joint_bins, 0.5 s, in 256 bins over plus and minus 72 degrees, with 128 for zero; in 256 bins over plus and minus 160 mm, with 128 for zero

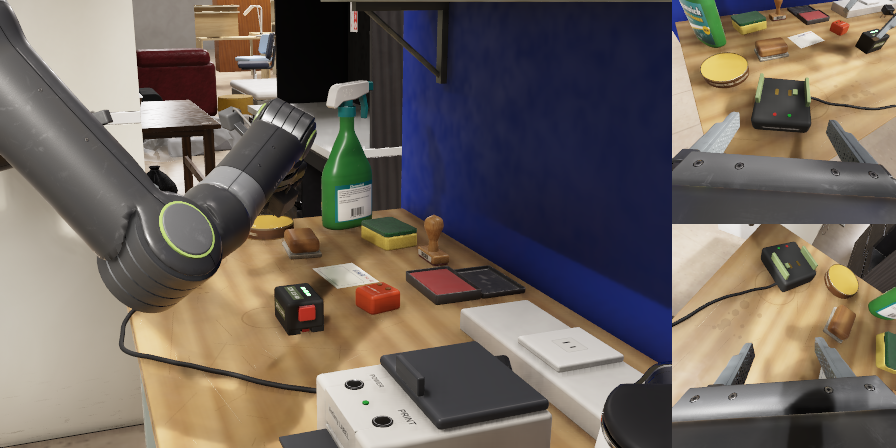R joints 11 38 99 68 -74 -72, 539 -312 957, 44 53 -73, 90 -27 35, 76. L joints 37 -4 59 53 -73 107, 637 -36 925, 18 -82 -55, -98 -22 0, 110. Torso joints 805. Camera -389 -915 1264, 86 43 -27, 45 -89 -1

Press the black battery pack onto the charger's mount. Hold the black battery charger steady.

100 160 130 156 152 153 176 129 127 123 128 131 125 255 128
